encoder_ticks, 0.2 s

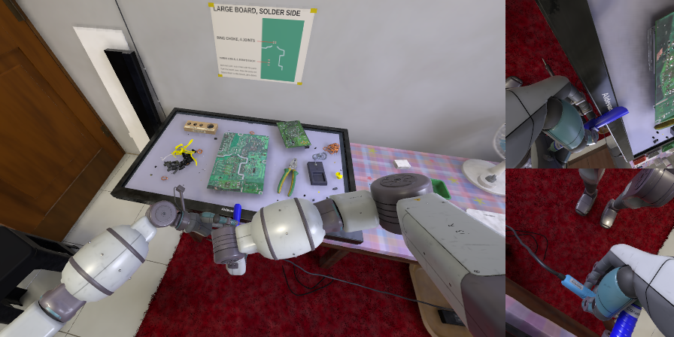R joints 87 20 -110 108 41 -75 -70, 469 41 522, 68 -8 -73, -72 10 -68, 13, tips 20 42 153, 31 74 154, 6 76 155. L joints 34 41 -31 104 86 -61 105, 525 72 613, -3 -100 -2, -1 -2 100, 19, tips 21 -41 153, 31 -81 155, 6 -79 155. Torso joints 379. Base. Head 0 52. Camera 228 0 1323, 62 0 -78, 0 -100 0
3035,2281,794,3281,2515,1192,1247,13,20,42,153,31,74,154,6,76,155,2437,2514,1690,3230,3025,1349,3240,19,21,-41,153,31,-81,155,6,-79,155,379,0,0,2048,2047,2636

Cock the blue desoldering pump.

3040,2283,808,3259,2561,1206,1221,0,24,71,142,30,56,147,6,65,150,2437,2513,1690,3230,3026,1349,3243,4,23,-53,150,30,-70,152,6,-71,152,379,0,0,2048,2047,2636
